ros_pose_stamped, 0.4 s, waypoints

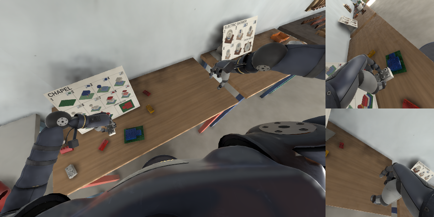R 397 -372 317, 0 0 -100, 100 0 0, 39, tips 15 10 125, 15 84 126, 6 43 74, -10 41 66, -21 39 60. L 390 197 138, 0 1 -100, -21 98 1, 15, tips 15 -27 124, 16 -68 125, 6 -45 63, -10 -42 56, -22 -42 51. Base. Head -17 60. Camera 114 -20 706, 48 -15 -87, -29 -96 0
right_pose: {position: {x: 0.3974, y: -0.3721, z: 0.3172}, orientation: {x: 0.706, y: 0.708, z: 0.003, w: 0.000}}
right_gripper: {position: 0.0388}
right_thumb: {thumb_x: 0.0151, thumb_y: 0.0097, thumb_z: 0.1247}
right_index: {index_x: 0.0151, index_y: 0.0838, index_z: 0.1255}
right_middle: {middle_x: 0.0062, middle_y: 0.0432, middle_z: 0.0742}
right_ring: {ring_x: -0.0097, ring_y: 0.0405, ring_z: 0.0659}
right_little: {little_x: -0.0214, little_y: 0.0388, little_z: 0.0599}
left_pose: {position: {x: 0.3895, y: 0.1967, z: 0.1376}, orientation: {x: -0.107, y: 0.994, z: 0.003, w: 0.000}}
left_gripper: {position: 0.0148}
left_thumb: {thumb_x: 0.0146, thumb_y: -0.0266, thumb_z: 0.1241}
left_index: {index_x: 0.0155, index_y: -0.0677, index_z: 0.1254}
left_middle: {middle_x: 0.0064, middle_y: -0.0452, middle_z: 0.0630}
left_ring: {ring_x: -0.0101, ring_y: -0.0420, ring_z: 0.0561}
left_little: {little_x: -0.0220, little_y: -0.0420, little_z: 0.0506}
base: {forward: 0.0000, left: 0.0000, turn_left: 0.000}
head: {pan: -0.299, tilt: 1.049}

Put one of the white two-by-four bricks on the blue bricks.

right_pose: {position: {x: 0.3975, y: -0.3721, z: 0.3172}, orientation: {x: 0.706, y: 0.708, z: 0.003, w: 0.000}}
right_gripper: {position: 0.0387}
right_thumb: {thumb_x: 0.0154, thumb_y: 0.0097, thumb_z: 0.1248}
right_index: {index_x: 0.0152, index_y: 0.0840, index_z: 0.1255}
right_middle: {middle_x: 0.0062, middle_y: 0.0432, middle_z: 0.0739}
right_ring: {ring_x: -0.0097, ring_y: 0.0405, ring_z: 0.0655}
right_little: {little_x: -0.0214, little_y: 0.0388, little_z: 0.0598}
left_pose: {position: {x: 0.3729, y: 0.1389, z: 0.0821}, orientation: {x: 0.025, y: 1.000, z: 0.003, w: 0.002}}
left_gripper: {position: 0.0000}
left_thumb: {thumb_x: 0.0161, thumb_y: -0.0435, thumb_z: 0.1191}
left_index: {index_x: 0.0177, index_y: -0.0510, index_z: 0.1209}
left_middle: {middle_x: 0.0064, middle_y: -0.0444, middle_z: 0.0626}
left_ring: {ring_x: -0.0106, ring_y: -0.0415, ring_z: 0.0568}
left_little: {little_x: -0.0217, little_y: -0.0421, little_z: 0.0505}
base: {forward: -0.0001, left: 0.0000, turn_left: 0.000}
head: {pan: -0.296, tilt: 1.048}
